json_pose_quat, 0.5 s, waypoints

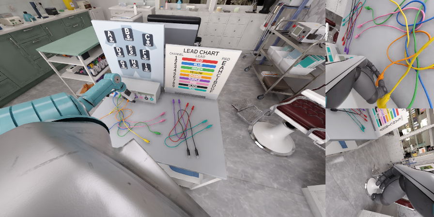R 429 -339 178, 24 -34 -91, 82 57 0, 24, tips 15 27 124, 21 66 125, 4 66 125. L 348 616 33, 10 52 -85, -46 78 42, 2, tips 18 -35 106, 18 -57 107, 7 -45 63. Base. Head 43 50. Camera 110 53 601, 47 44 -77, 68 -73 0
{"right": {"position": [0.429, -0.339, 0.178], "rotation": [0.191, 0.453, 0.865, -0.099], "gripper": 0.024, "thumb": [0.015, 0.027, 0.124], "index": [0.021, 0.066, 0.125], "middle": [0.004, 0.066, 0.125]}, "left": {"position": [0.348, 0.616, 0.033], "rotation": [0.112, -0.215, 0.937, 0.252], "gripper": 0.002, "thumb": [0.018, -0.035, 0.106], "index": [0.018, -0.057, 0.107], "middle": [0.007, -0.045, 0.063]}, "base": [0.000, 0.000, 0.000], "head": [0.752, 0.871]}

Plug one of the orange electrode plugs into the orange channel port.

{"right": {"position": [0.430, -0.339, 0.179], "middle": [0.004, 0.067, 0.125]}, "left": {"position": [0.348, 0.617, 0.032], "rotation": [0.113, -0.213, 0.937, 0.253], "gripper": 0.000, "thumb": [0.019, -0.042, 0.102], "index": [0.020, -0.050, 0.103]}}
